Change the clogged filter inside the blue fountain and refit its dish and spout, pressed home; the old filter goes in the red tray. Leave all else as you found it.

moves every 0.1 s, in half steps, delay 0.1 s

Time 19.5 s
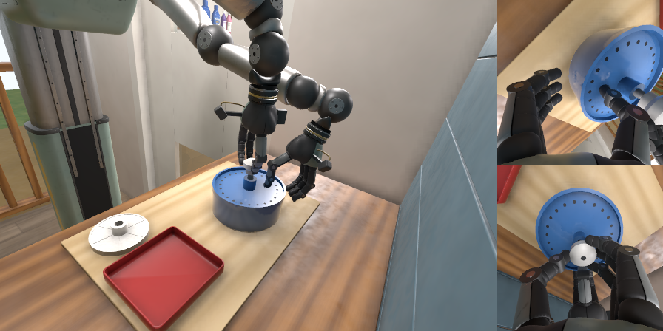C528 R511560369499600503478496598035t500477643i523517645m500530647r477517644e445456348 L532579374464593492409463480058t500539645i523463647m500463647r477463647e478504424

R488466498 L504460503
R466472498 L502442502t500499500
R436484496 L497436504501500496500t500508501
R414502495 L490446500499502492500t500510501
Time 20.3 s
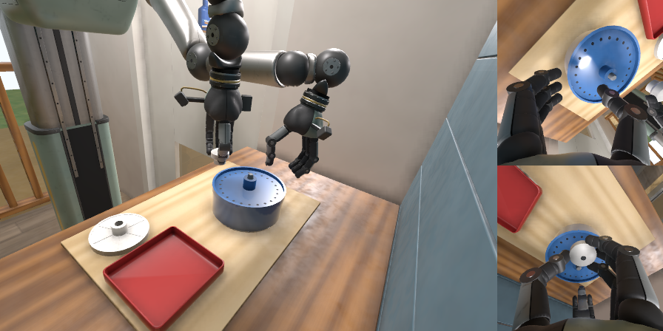C528 R487559367500600503478497597034t500477643i523517645m500530647r477517644e435452324 L528561373477597492404476485057t500538645i523463647m500463647r477463647e467519429

R438584497 L458502496496510479500
R444586496 L458502496498510479500
R448586497 L456502496498510479500
R460574497 L458502494496508479500
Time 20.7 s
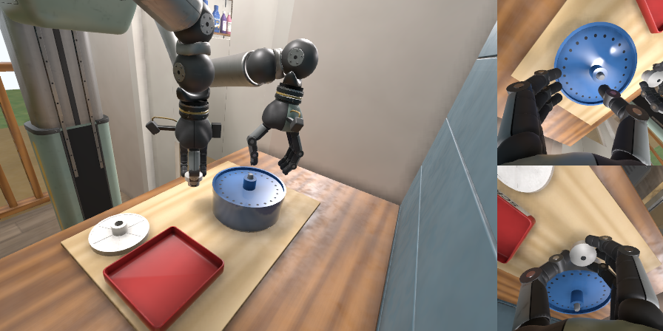C528 R474577366499600503478497597034t500477643i523517645m500530647r477517644e432462320 L519561372492599491401492493058t500539645i523463647m500463647r477463647e458528435

R478558500 L456502496495508481500
R492540501 L462502497497508483500
R498526502 L472502499499508486500
R500516502 L482502499499506492500
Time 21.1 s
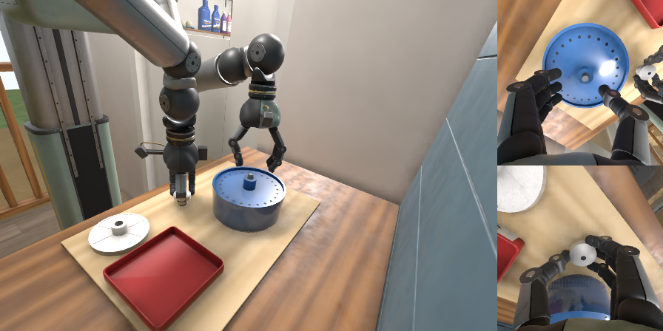C528 R470588365499600503478497597034t500477643i523517645m500530647r477517644e431469320 L511561371506599488400506499058t500539645i523463647m500463647r477463647e453534443

L490502498498502498500
R498504500 L496502499
hold
hold
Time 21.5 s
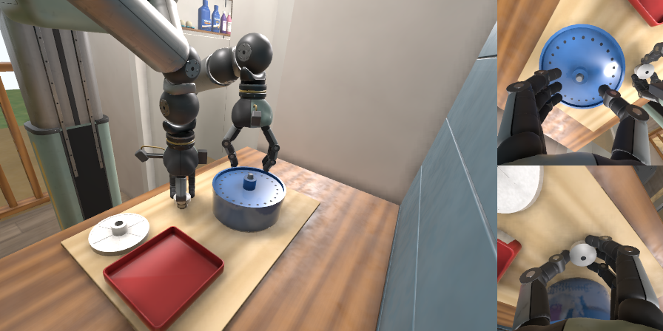C528 R470589366499600503478497597034t500477643i523517645m500530647r477517644e431469320 L509561371508599488400509501058t500539645i523463647m500463647r477463647e453535443

hold
Rt500527488i500490496m500476492r500489496 L498516500t500498500i500502500m500502500r500502500
Rt500509497i500496499m500491498r500496499 L500534500t500495500i500505500m500505500r500505500
R500502500t500499500i500501500m500500501r500501500 L500546500t500491500i500509500m500509500r500509500
R500500500m500501500 L498548502t500489500i500511500m500511500r500511500
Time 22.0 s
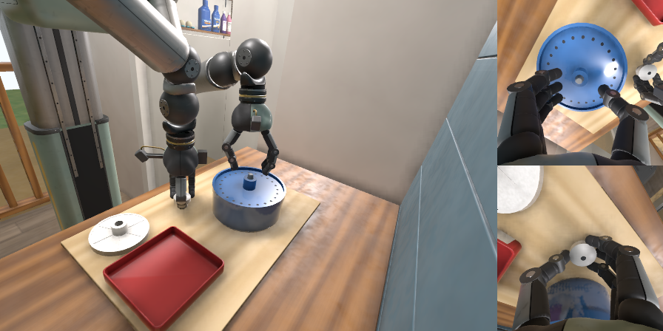C528 R470589366499600503478496597036t500476644i523517645m500530647r477517645e431469320 L510566370508599488400508501052t500536645i523466647m500466647r477466647e451535443

R498498500i500501500r500501500 L498536502t500488500i500512500m500512500r500512500
R498496502t500500499i500501500m500501500 L500520502t500488500i500512500m500512500r500512500
R498490502t500498500i500503500m500502500r500503500 Lt500488500i500512500m500512500r500512500
R500484502t500493501i500510501m500506500r500511501 L498504502t500488500i500506500m500499500r500506500
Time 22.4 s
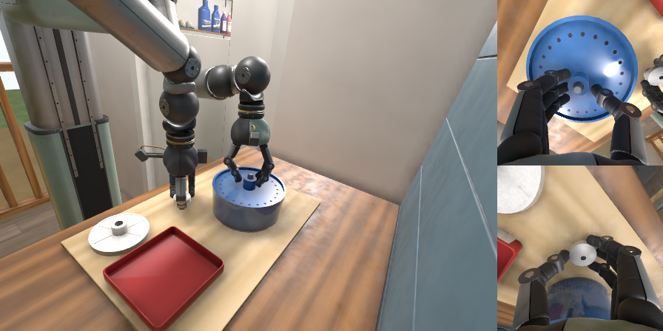C528 R470588366499600503478497597040t500475644i523519645m500533647r477519645e431469320 L510572370508599488400508501028t500523645i523480647m500478648r477480647e449536444

R500474502t500488501i500518501m500509499r500518501 Lt500497500i500506500m500498499r500506500
R498466502500502500500t500487501i500519501m500510500r500518501e499472494 Lt500494497i500504498m500508497r500503498
R496468499502510500500t500488501m500509500r500513501e497476491 Lt500484493i500511496m500517496r500508497
R496476499502520500500t500492500m500504500e490484486 Lt500480491i500513495m500519495r500509496
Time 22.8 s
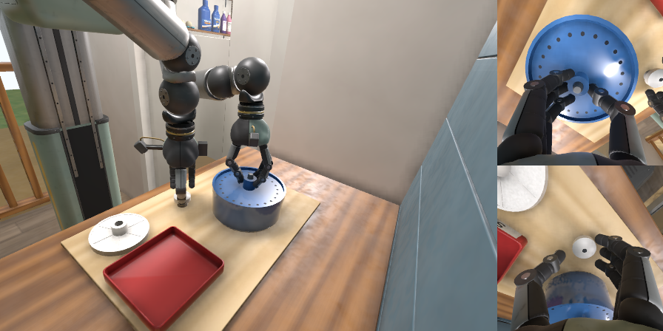C528 R470582366499600503479497598060t500464645i523536646m500542647r477536646e431464319 L510572370508599487400508501024t500519645i523483647m500477647r477487646e449537444

R496476501502526500500 L498500500t500478489i500514494m500519494r500509496
R494474501500528500500m500499500 L498498500t500475487i500515494m500520493r500507497
R496472501500530498500m500498500 L498490500t500473486i500516493m500521492r500505498
R494472501502532498500m500497500 L498484500
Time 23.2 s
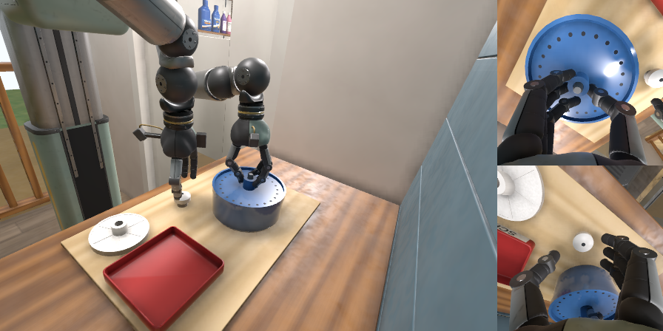C528 R469576365500600504499496600069t500458645i523540646m500544647r477541647e428462315 L509572370508599488400508501022t500518644i523484647m500478647r477497642e449536444

R494472501502532500500 Lm500522492
R492470501502532500500 Lt500474487
R493470503502532500500
R494472501502530500500
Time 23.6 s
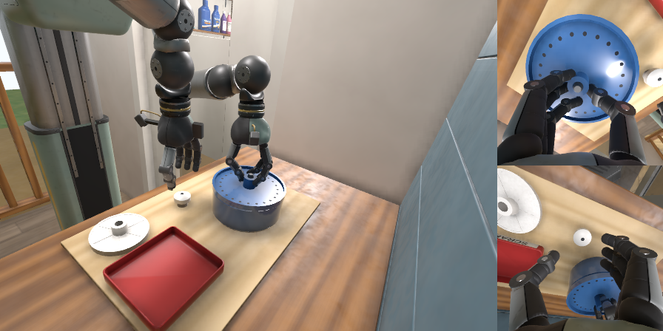C528 R468569365502600506523494597066t500458645i523540646m500542647r477541647e425460312 L509571370508599488400508501022t500517644i523484647m500478648r477499641e449536444

R494474501502530500500
R494474501500530500500
R496478501500524500500e497484495
R496486501500516500500
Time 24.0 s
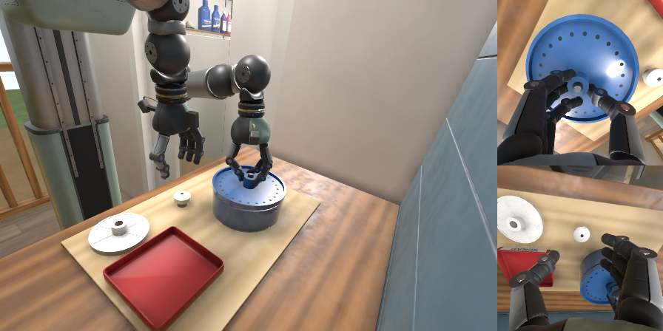C528 R468563365503600506545494589066t500458645i523540646m500542647r477541647e424458310 L509571370508599488400508501022t500517644i523484647m500478648r477499641e449536444

R496494501 L498494502
hold
hold
hold
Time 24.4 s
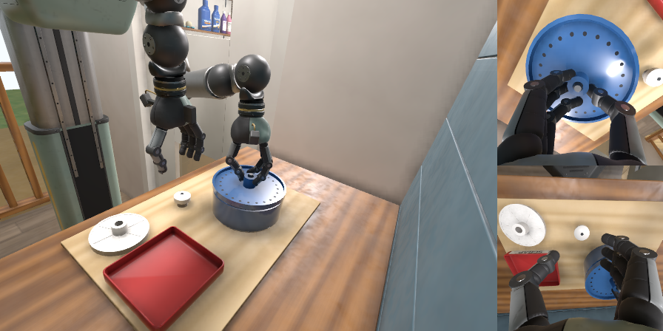C528 R467562365503600506549494587066t500458645i523540646m500542647r477541647e423457310 L509571370508599488400508501022t500517644i523484647m500478648r477499641e449536444

hold
hold
R497502504
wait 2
R495500503
hold
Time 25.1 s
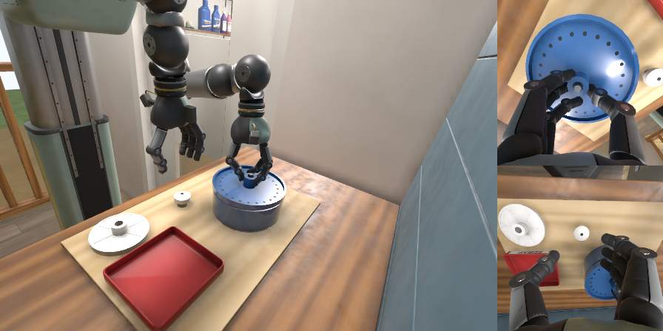C528 R467562366503600506549494587066t500458645i523540646m500542647r477541647e424457310 L509571370508599488400508501022t500517644i523484647m500478648r477499641e449536444

L498492502
L498480502
L498466500
L498450500
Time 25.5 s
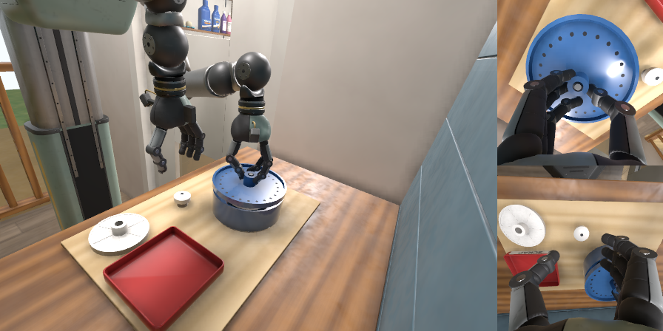C528 R467562366503600506549494587066t500458645i523540646m500542647r477541647e424457310 L510568370508599488400508501022t500517644i523484647m500478648r477499641e450536444

L498440502
L499432504
L505434507
R500502500 L526468523
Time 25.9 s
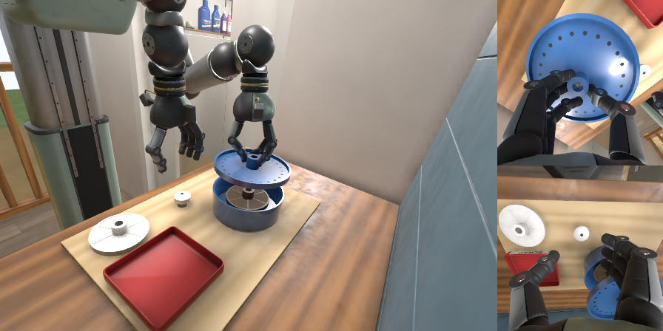C528 R467561366503600506549493587066t500458645i523540646m500542647r477541647e424457310 L510554371509599487400509501022t500517644i523484647m500478648r477499641e455533443

R506502501 L552486540
R528502503 L570494553
R552500505 L579498559
R576500506 L582504562
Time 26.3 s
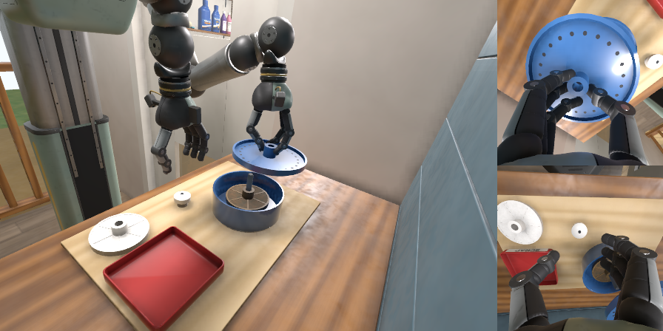C528 R473562366503600506549493587066t500458645i523540646m500542647r477541647e426457313 L525553381508599488400508501022t500517644i523484647m500478648r477499641e460532444

R592500507 L580508561502500498500t500476488i500517493
R600500508 L580510561
R600500508500500498500e548500570 L573510556
R599500506 L553508542
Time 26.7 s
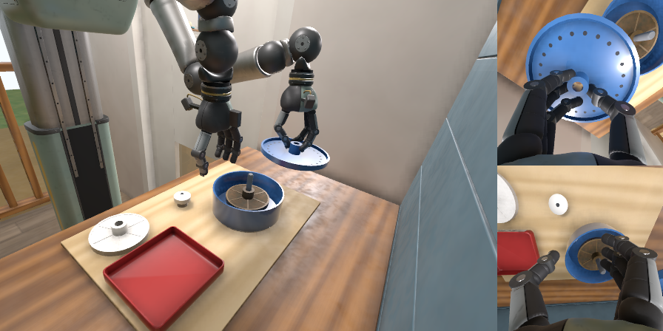C528 R495562368502600506549493587066t500458645i523540646m500542647r477541647e436458326 L542555394508599489400508501022t500517644i523484647m500478648r477499641e466528445

R593498505 L532504526502500498500
R569500502 L514500513
R545498500
R520498500
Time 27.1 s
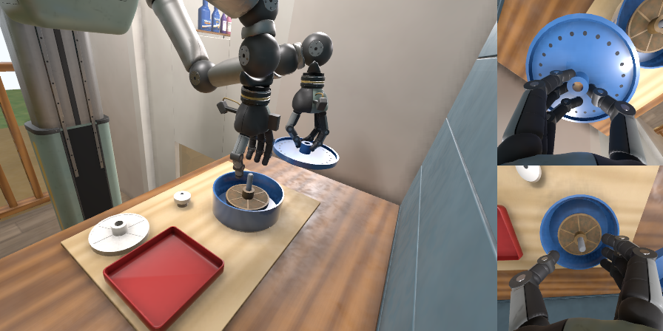C528 R511562369503600506549493587066t500458645i523540646m500542647r477541647e443461341 L547556397508599489400508501022t500517644i523484647m500478648r477499641e468527445

hold
hold
hold
hold
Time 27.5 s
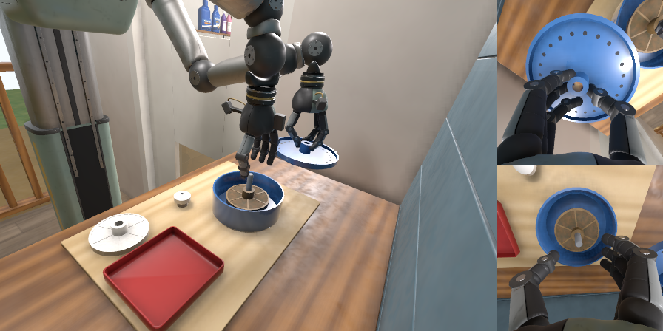C528 R511561368503600506549493587066t500458645i523540646m500542647r477541647e443461342 L547556397509599490400509501022t500517644i523484647m500478648r477499641e468527445

hold
R496502499
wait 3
R496516499t500504500i500496500m500497500r500497500
R496536497t500507500i500493500m500493500r500493500
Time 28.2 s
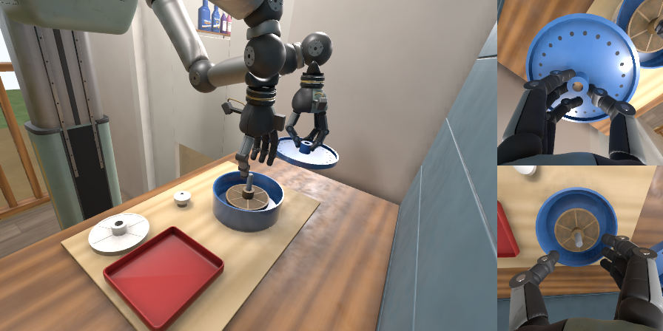C528 R511563368503600506549493587065t500458645i523540646m500541647r477540647e443461342 L547556397509599490400509501022t500517644i523484647m500478648r477499641e468527445

R498562498t500510500i500490500m500490500r500490500
R500576498t500512500i500489500m500489500r500489500
R498570498t500512500i500488500m500488500r500488500
R498546500t500512500i500488500m500488500r500488500
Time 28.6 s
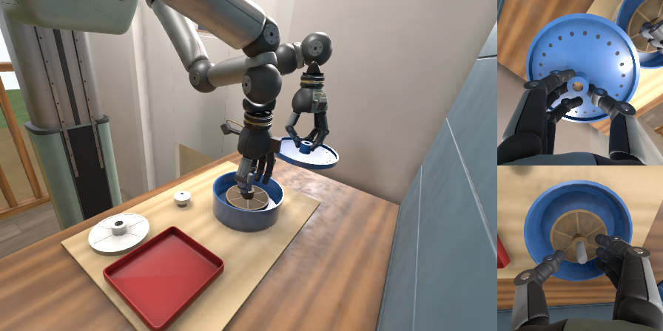C528 R511577368503600506549493587042t500470645i523528646m500529647r477528647e444471347 L547556397509599490400509501022t500517644i523484647m500478648r477499641e468527445

R496524499t500512500i500488500m500488500r500488500
R496508501t500512500i500489500m500488500r500488500
R498502500t500504500i500499500m500499499r500499499
Rt500506497i500500499m500495497r500499498
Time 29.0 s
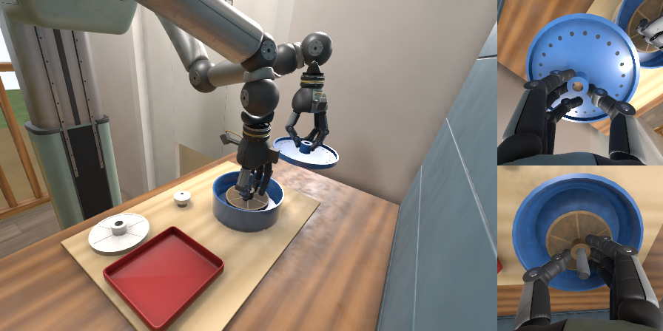C528 R511580368503600506549493587024t500479646i523516647m500521648r477516647e444474348 L547556397509599490400509501022t500517644i523484647m500478648r477499641e468527445

Rt500516492i500495497m500489495r500495497
Rt500525487i500488495m500483494r500488495
Rm500483494
Rt500524488i500487495m500480493r500492497
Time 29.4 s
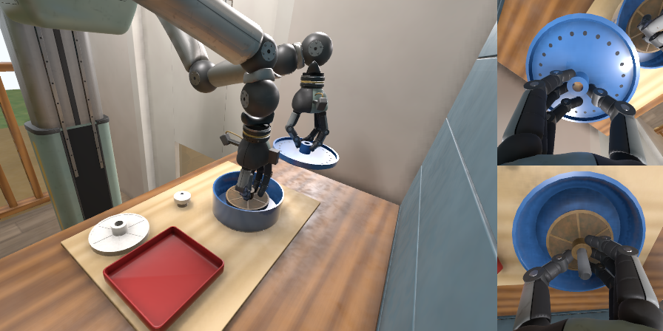C528 R511581368503600506549493587021t500483643i523516645m500522646r477508642e444474348 L547556397509599490400509501022t500517644i523484647m500478648r477499641e468527445

Rt500523489
R498496502r500498500
R496488501 Li500518492m500523491
R497484504
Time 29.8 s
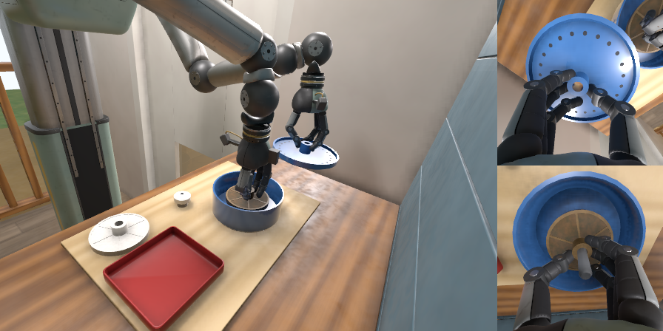C528 R511580368503600506549493587021t500483643i523516645m500522647r477504641e444474348 L547556397508599490400509501022t500517644i523484647m500478648r477499641e468527445

R498484502
hold
hold
hold
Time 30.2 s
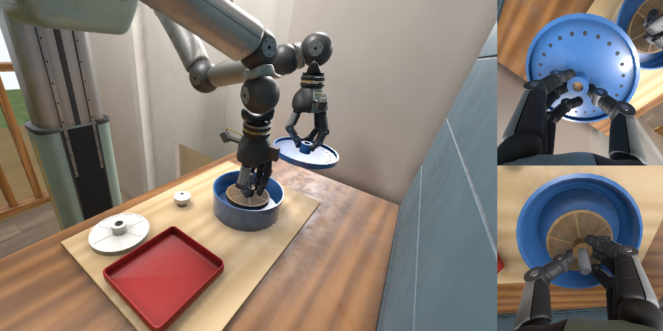C528 R511579368503600506549493587020t500484643i523516646m500522647r477504641e444473347 L547556397509599490400509501022t500517644i523484647m500478648r477499641e468527446

R496482499
R496470499
R496462499t500521490i500485494m500478492
R496460501
R496450501e500460488
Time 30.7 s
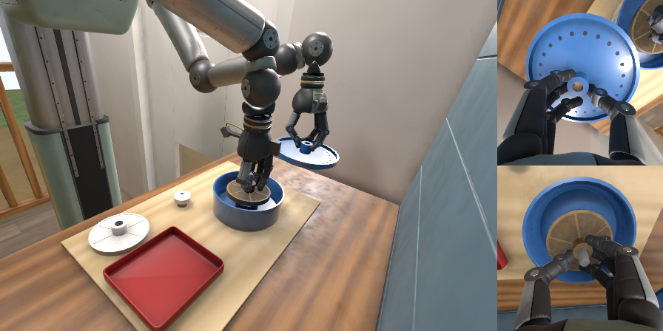C528 R511574368503600506549493587020t500484643i523516646m500522647r477504641e444468345 L547556397508599490400509501022t500517644i523484647m500478648r477499641e468527446

R496450501
R496454499
R496458499
R496456499
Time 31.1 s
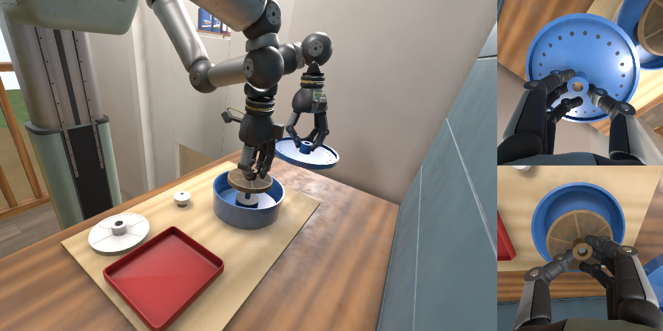C528 R511565368503600506549493587021t500484643i523516646m500522647r477504641e443462342 L547556397508599490400509501022t500517644i523484647m500478648r477499641e468527445

R496456501
R494456499
R487464492
R473476469
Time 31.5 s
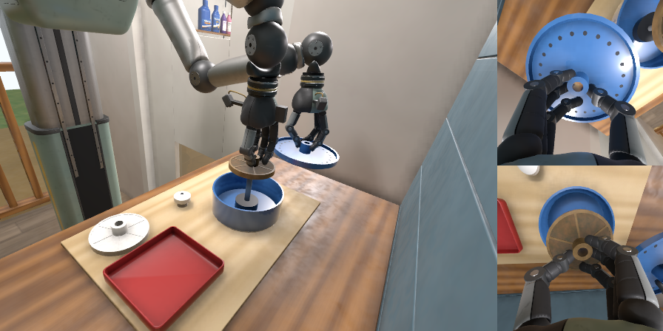C528 R511555368504600506549493587020t500484643i523516646m500522647r477504641e442456339 L547556397509599490400509501022t500517644i523484647m500478648r477499641e468527445

R457488444
R446510427
R441526420502500500500e455502421
R441536420504500499500e452512428 Le502498500
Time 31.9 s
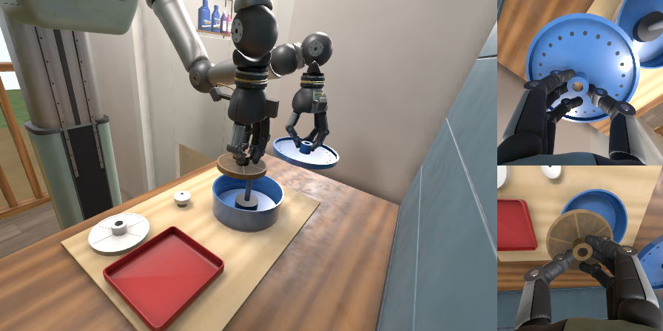C528 R502554355504600506549493587020t500484643i523516646m500522647r477504641e434455323 L547556397508599490400509501022t500517644i523484647m500478648r477499641e468527445

R443540423e451518434 Le504496499
R443544423504500501500e452516440
R443546423e451520446
R445544423502500498500e450518448
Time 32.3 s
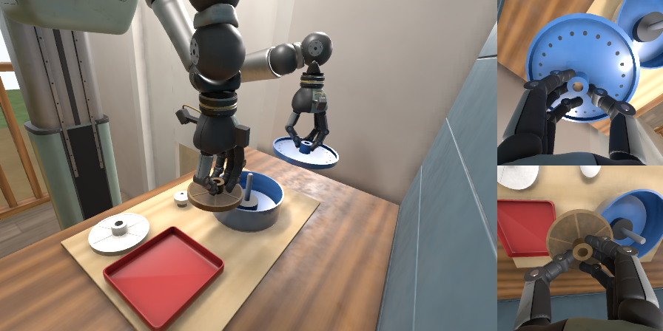C528 R491563337504600509549490587020t500484643i523516646m500522647r477504641e423458309 L547556397509599490400509501022t500517644i523484647m500478648r477499641e469528446

R446544425504500499500e449516456
R446544425e454520461
R450542430502500498500e457520466
R461530446e468510476
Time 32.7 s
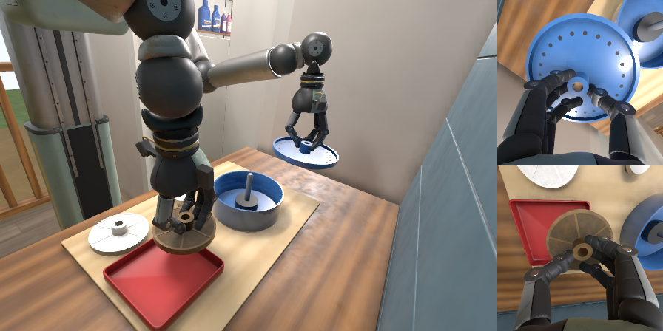C528 R479573321504599511549488586020t500484643i523516646m500522647r477504641e412462300 L547556397509599490400509501022t500517644i523484647m500478648r477499641e469527446

R473520467
R488508488500500500500
Lt500477489m500524491
R500500502
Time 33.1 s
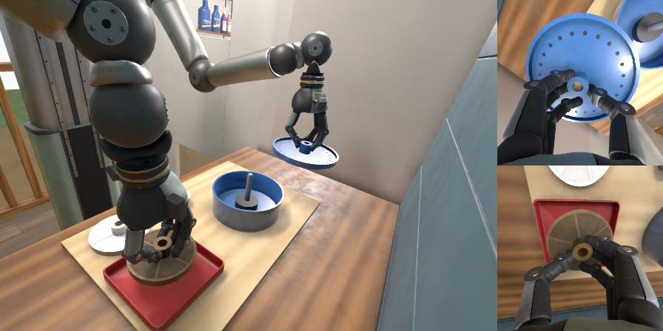C528 R475577314505599512549487586020t500484643i523516646m500522647r477504641e409463298 L547556397509599490400509501022t500517644i523484647m500478648r477499641e468527446

Rt500520491m500478492
R498502500
R500514498
R505530497498500498500
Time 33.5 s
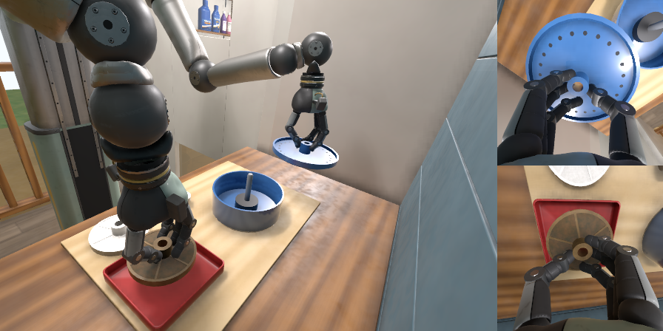C528 R475577314505599512549487586020t500484643i523516646m500522647r477504641e410464299 L547556397509599490400509501022t500517644i523484647m500478648r477499641e468527446

R505538497
R502538498
R500530502498500500500
R498520502
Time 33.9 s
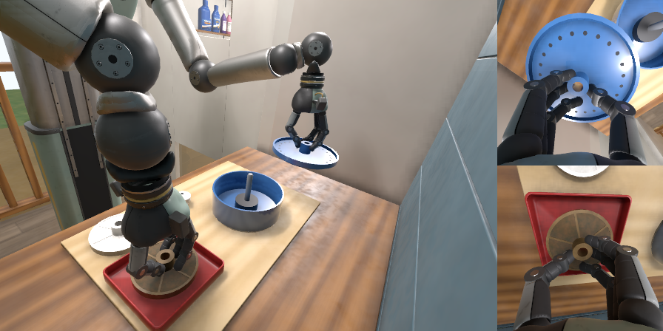C528 R476585313505599511549488587020t500484643i523516646m500522647r477504641e412469300 L547556397509599490400509501022t500517644i523484647m500478648r477499641e468527446

R498510502
hold
hold
R498494502
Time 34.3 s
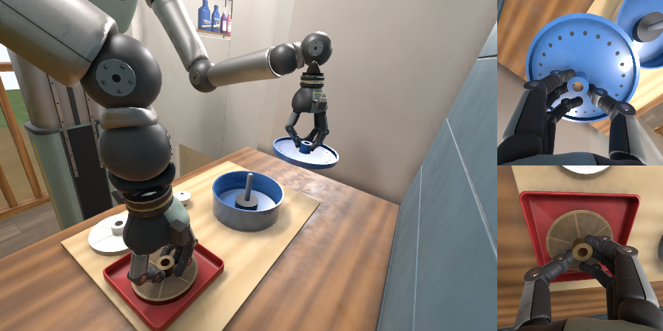C528 R476587313505599511549488587020t500484643i523516646m500522647r477504641e412470301 L547556397509599490400509501022t500517644i523484647m500478648r477499641e468527446

hold
hold
hold
R498508502t500517493i500487495m500481493
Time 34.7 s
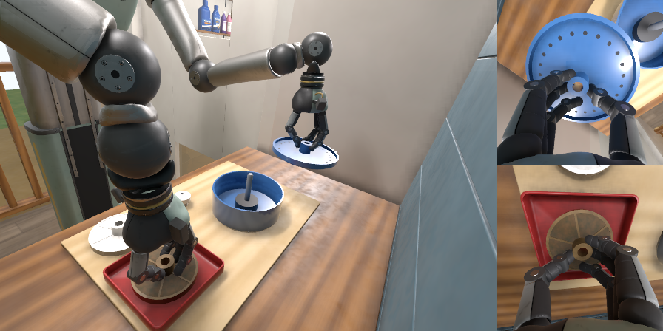C528 R476586313505599510549488587020t500484643i523516646m500522647r477504641e411469300 L547556397509599490400509501022t500517644i523484647m500478648r477499641e468527446

Rt500507498i500494498m500492498
R500506502t500500499i500501500m500500501
Rt500499500m500501500r500501500
Ri500501500
